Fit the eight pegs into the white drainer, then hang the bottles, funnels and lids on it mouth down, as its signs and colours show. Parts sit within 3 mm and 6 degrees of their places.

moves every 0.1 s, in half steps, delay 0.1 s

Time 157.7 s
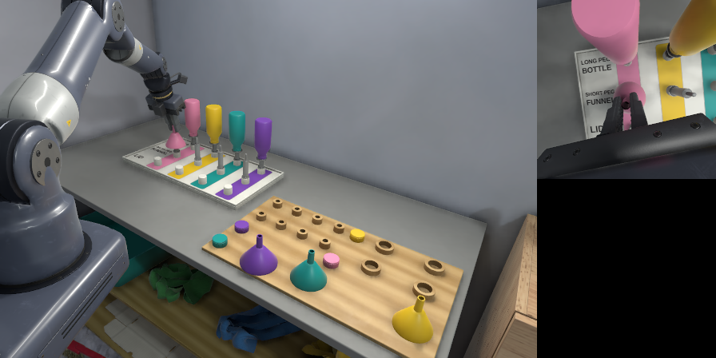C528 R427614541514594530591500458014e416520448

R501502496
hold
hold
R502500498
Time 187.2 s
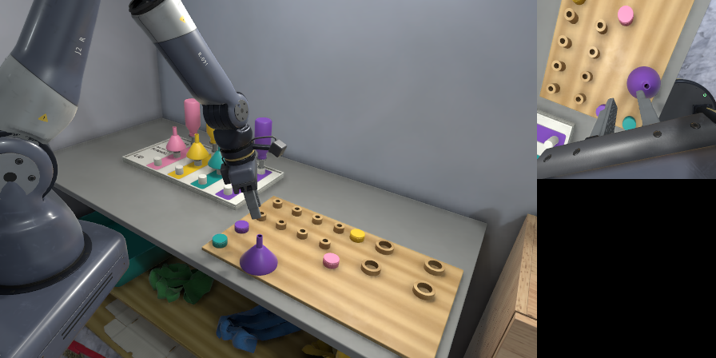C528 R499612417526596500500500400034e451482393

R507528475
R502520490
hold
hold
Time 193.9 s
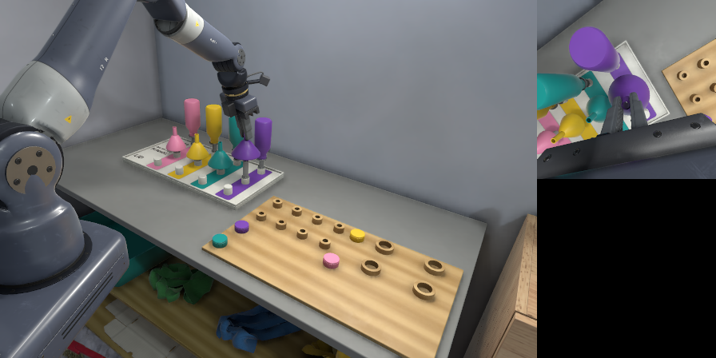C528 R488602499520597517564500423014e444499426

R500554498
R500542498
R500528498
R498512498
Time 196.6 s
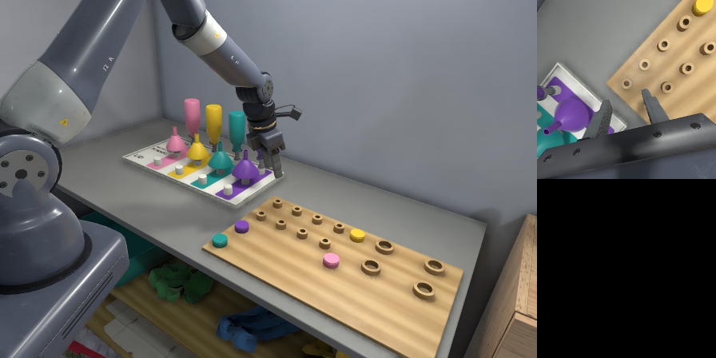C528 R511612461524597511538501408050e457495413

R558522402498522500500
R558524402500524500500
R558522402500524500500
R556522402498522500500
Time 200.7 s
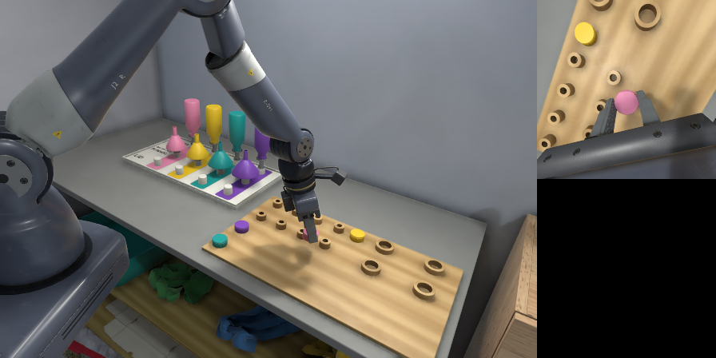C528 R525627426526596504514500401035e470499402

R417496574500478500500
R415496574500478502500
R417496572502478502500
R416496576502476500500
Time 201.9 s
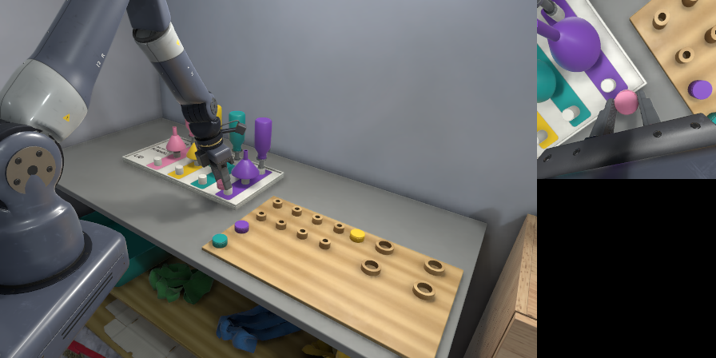C528 R473625473521597515560499420035e441496425

R417496572500478502500
R417496574500478502500
R417494572502478500500
R417494572502476500500
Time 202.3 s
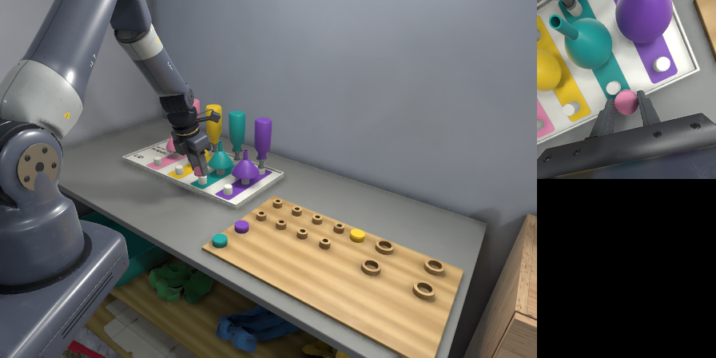C528 R454624489518597518573500432035e431499431

R417494574500476500500
R419496571500478500500
R417496572502476502500
R417496572502476502500
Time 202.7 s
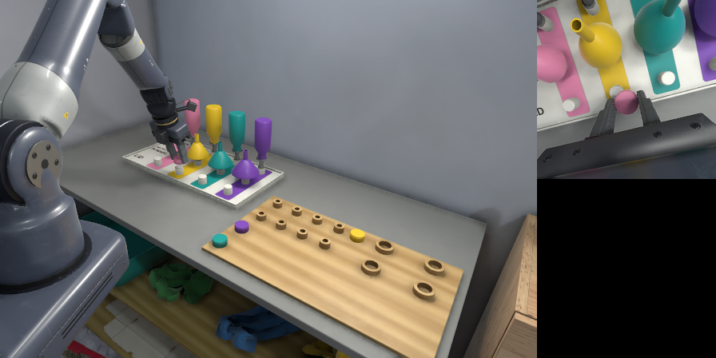C528 R436623506515597521584499446035e421504437

R422498569502478500500
R432502559502482500500
R452514541500488500500
R473524521500492500500
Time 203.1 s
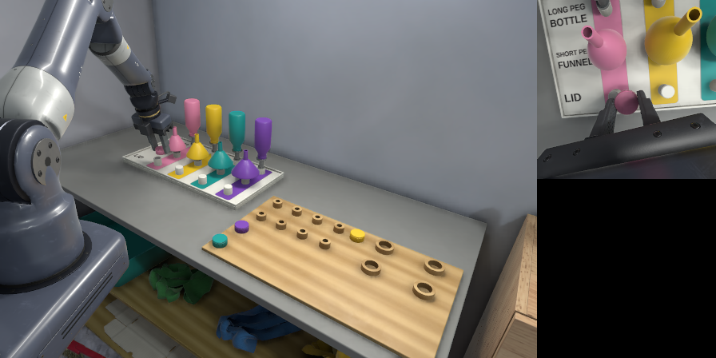C528 R419624521510597524592500460035e412511443

R490516506
R498504502
hold
hold
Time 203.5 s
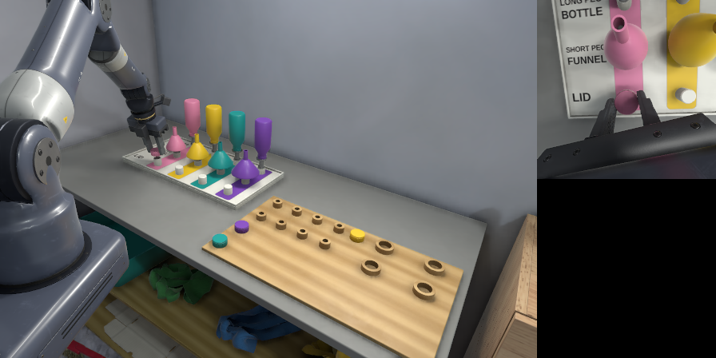C528 R415627524510597524593500464035e411515446

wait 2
R505498497
hold
R503498497
hold
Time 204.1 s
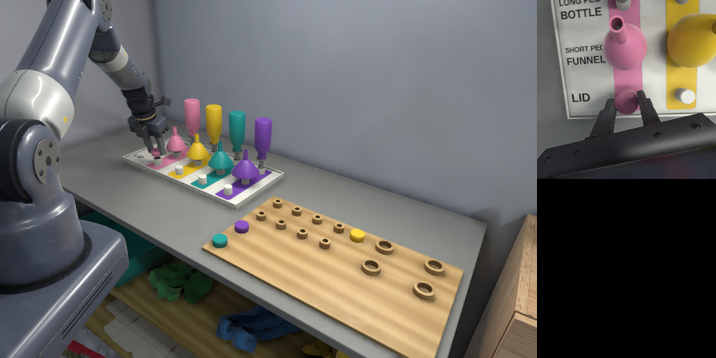C528 R416627524509597524593500463035e411515446

hold
R501512496
R501528496
R501532496
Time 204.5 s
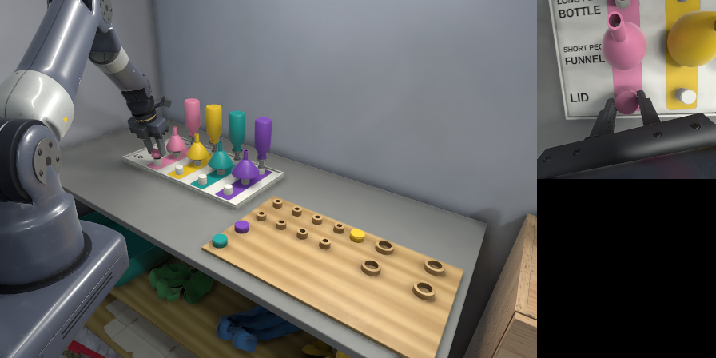C528 R416629523509597524593500463035e411516446

R500522498
R500510498
hold
hold
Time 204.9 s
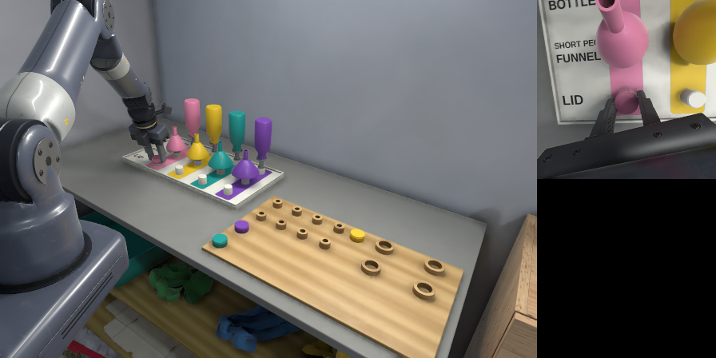C528 R416634523509597524593500463035e411519447

R500500498502500500514
hold
hold
hold
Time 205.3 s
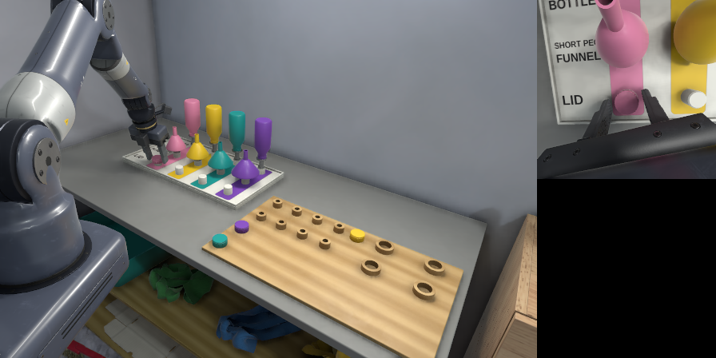C528 R416634523509596525593500463049e411519447

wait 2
R505474495
R517450489500502500500
R542446474500510500500
R566454459500516502500
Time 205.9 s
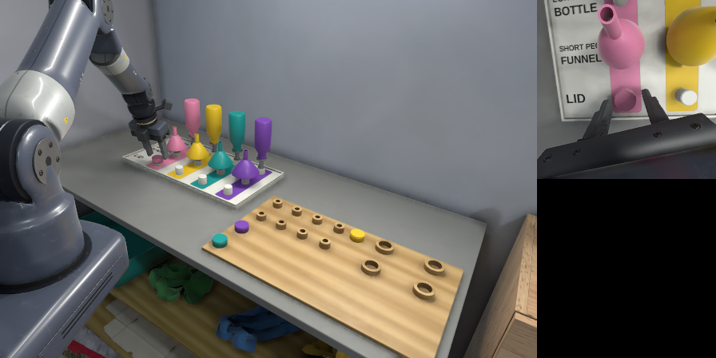C528 R417629522510596525593500463049e412515445

R585468449500518502500
R594482444500520500500
R594494443498520500500
R594498443498520500500
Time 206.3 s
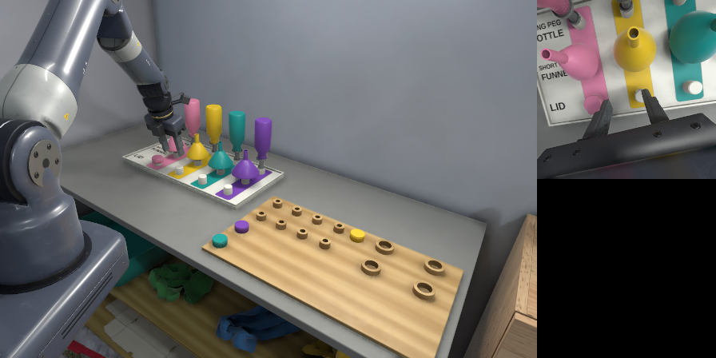C528 R434622512512597523587501451049e420506439

R597500439500520498500
R595500441500520498500
R593502440500522500500
R592502442500522500500
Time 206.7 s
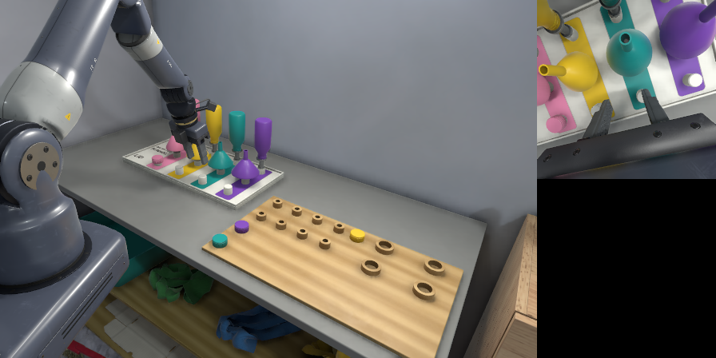C528 R455622500516597521578501438049e431502434

R594500443498520500500
R595500441498520500500
R595502441500520498500
R594502443500520498500
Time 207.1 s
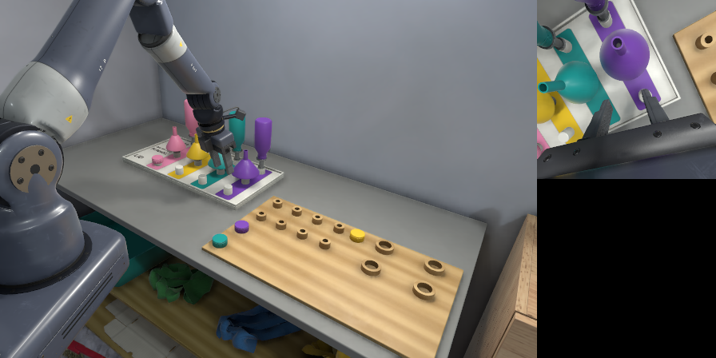C528 R478622486519597517566500425049e445500427

R592502442500522500500
R592500442500522500500
R595500441498520500500
R595502441498520498500
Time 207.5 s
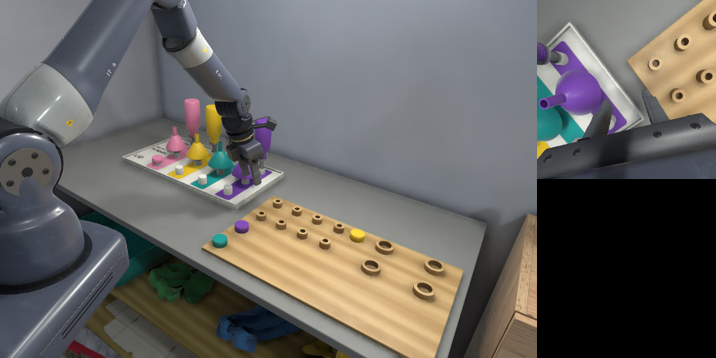C528 R496623475521597515555501416049e453501423

R595502441500520498500
R594500443500520500500
R592500442498522500500
R595500441500522498500
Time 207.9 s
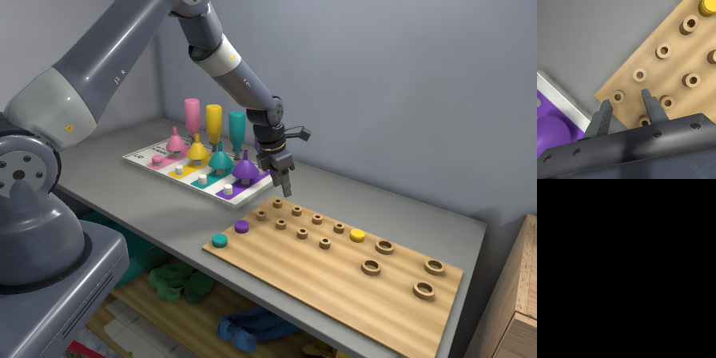C528 R517624462523597511542500409049e464504416

R590502442500520498500
R593502440500520500500
R593500440498522500500
R592500442498522498500
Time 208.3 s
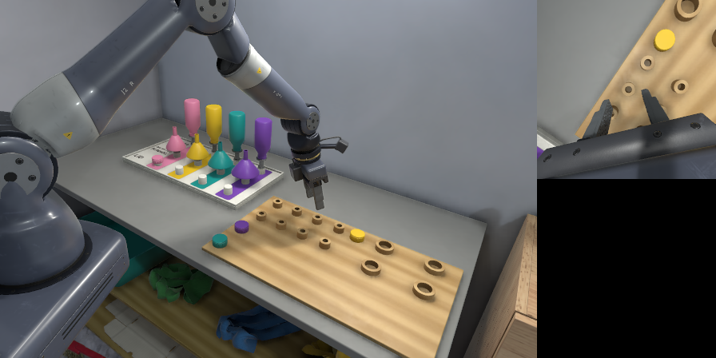C528 R538624450524597507527500404049e474509410

R587504445500520498500
R578508449500518500500
R557516463500512500500
R533522479500506498500
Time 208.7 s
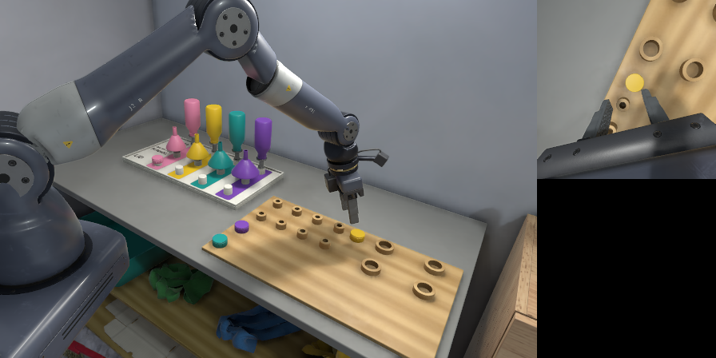C528 R559626437525597502510500401049e485520403

R512516490
hold
R498498500
hold
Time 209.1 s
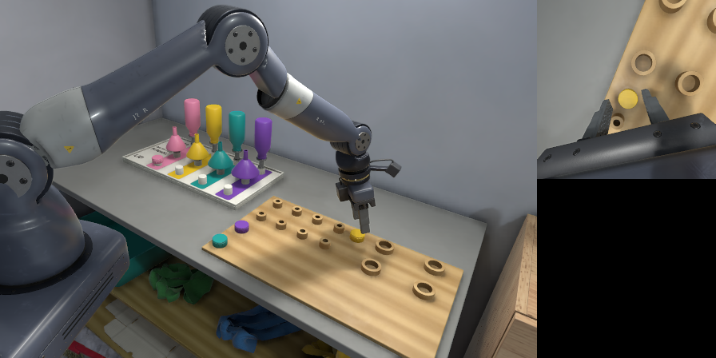C528 R562629435526597502509500400049e486522403

R498502500
R496520499
R494536501
R496540501
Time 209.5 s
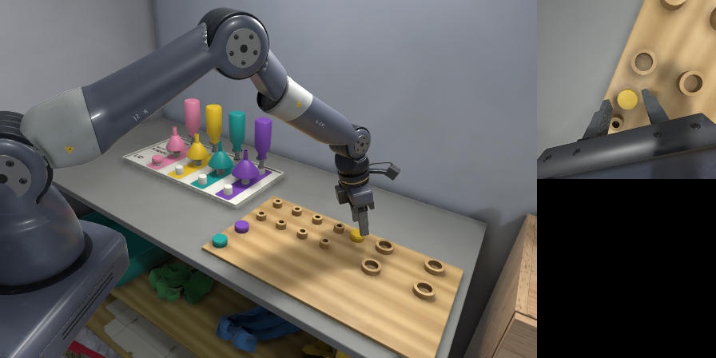C528 R562632435526597502509500400049e486523403

R498530502
R498518500
hold
hold
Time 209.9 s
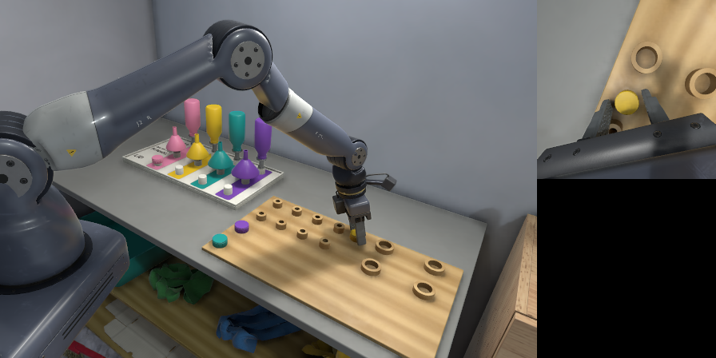C528 R561638435526597502509500400049e488528404

R498498500500502500484
hold
hold
hold
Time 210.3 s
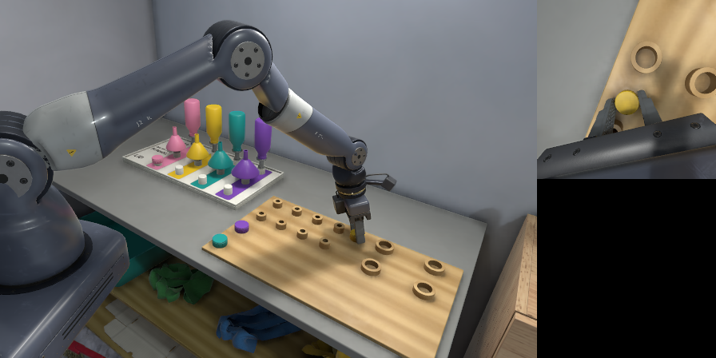C528 R561638435526597502508500400035e488528404

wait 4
R496498499
hold
hold
hold
R496480499
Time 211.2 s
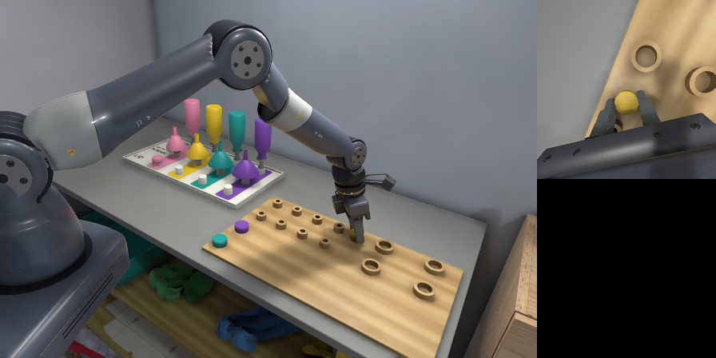C528 R561638435526597502508500400035e488527404

R493462503500498500500
R477444513500494500500
R456440525500490500500
R430444542500484500500
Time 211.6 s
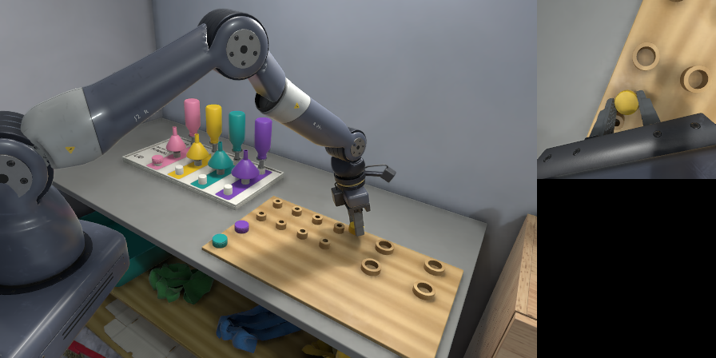C528 R559631437526597502510500401035e485522404

R411460550500480500500
R404474557500480500500
R404486557500480500500
R401494559500478502500
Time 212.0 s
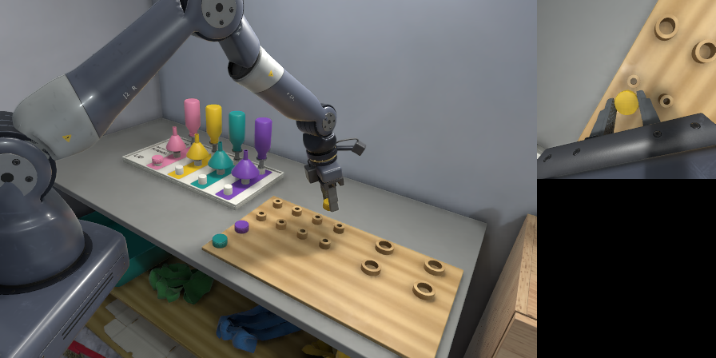C528 R542622447526596506523500403035e475509408

R401498559502478502500
R400500558502478500500
R400500558500478500500
R401500559500478502500
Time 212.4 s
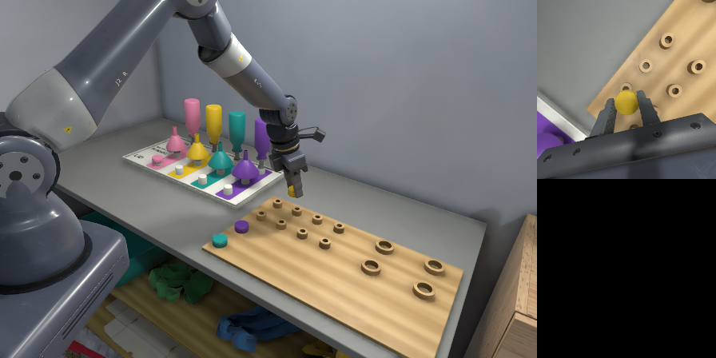C528 R520621460524596510539500408035e464503415

R404500557500478502500
R402500557500478500500
R402500557502478500500
R402500557502478500500
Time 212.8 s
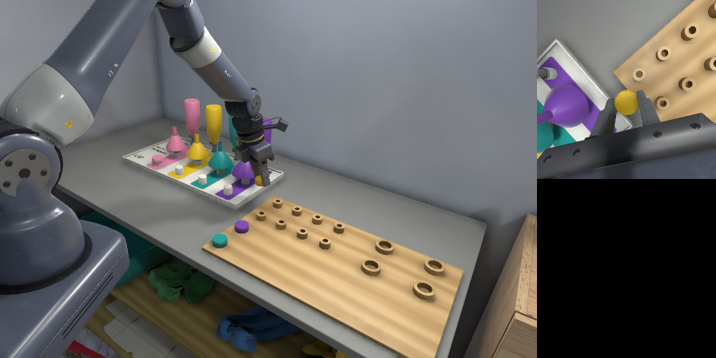C528 R498622473522597513554499416035e453500422

R400500558500478502500
R400500558500478502500
R401502559502478500500
R402502557502478500500
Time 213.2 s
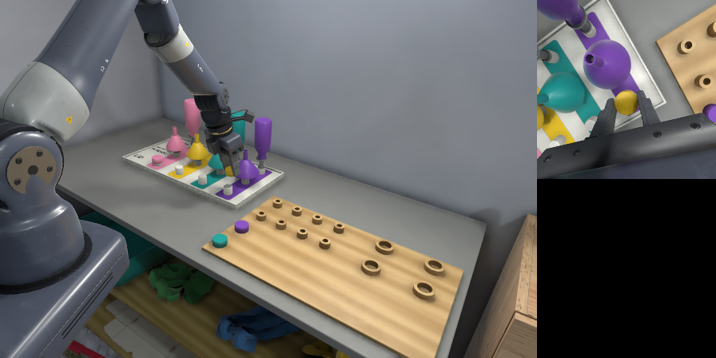C528 R477622486519597517567500426035e442500428

R402500557500478500500
R402500557500478502500
R404500555500478502500
R409502554502480500500
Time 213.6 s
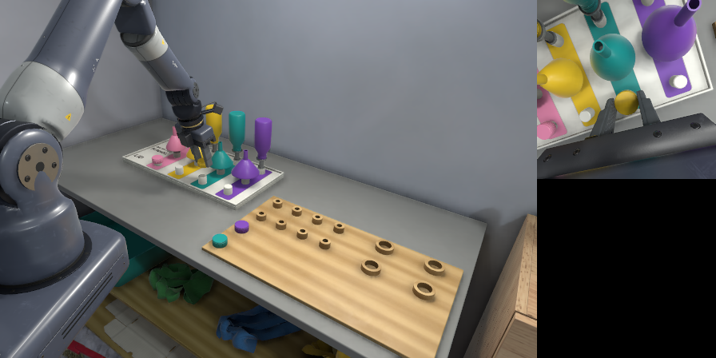C528 R452623500515597520580500440035e428503435

R416508547502482500500
R442520531500486500500
R468526518500492500500
R488516508
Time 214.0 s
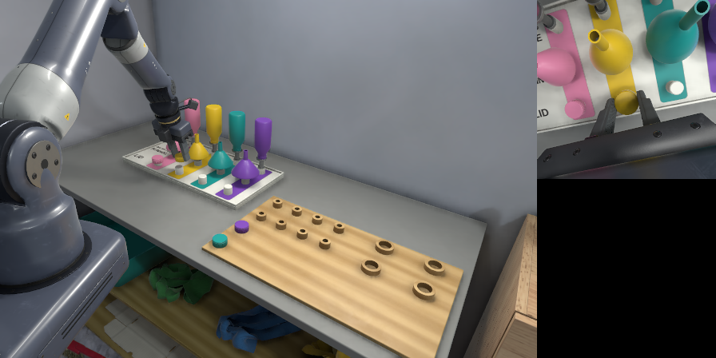C528 R437625509513597522586499449035e422506439

R498504500
R500498498502500502500
R500498498
hold
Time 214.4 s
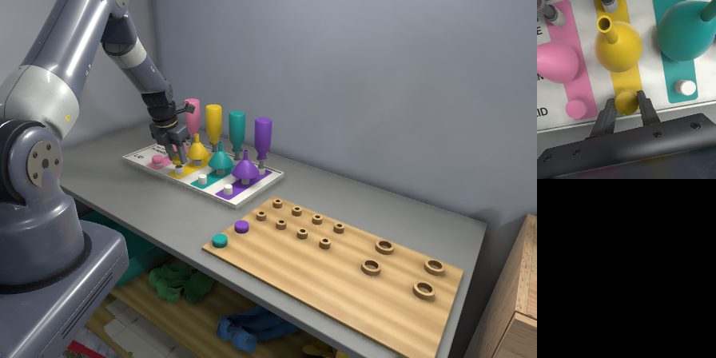C528 R436627510513597522587500450035e421508440

hold
hold
R503498497
hold
hold
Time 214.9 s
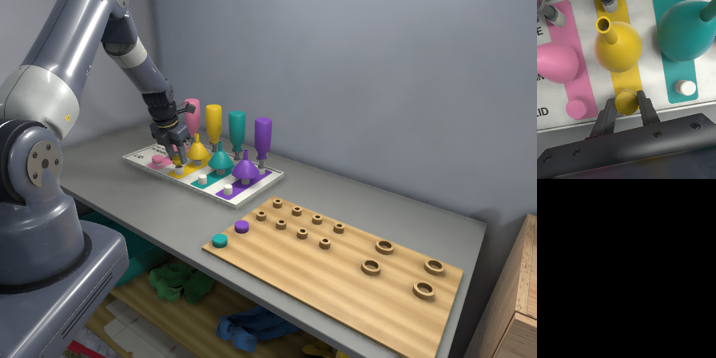C528 R436627510512597523587501450035e421508440

hold
R501514496
R501528494
R501530496
R500522498500500498500
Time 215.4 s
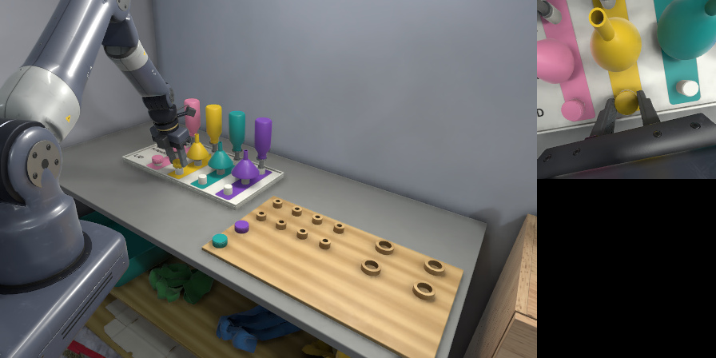C528 R436631509512597523587501450035e422510442

R500510498
R500502498
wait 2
R500500498500500500515
hold
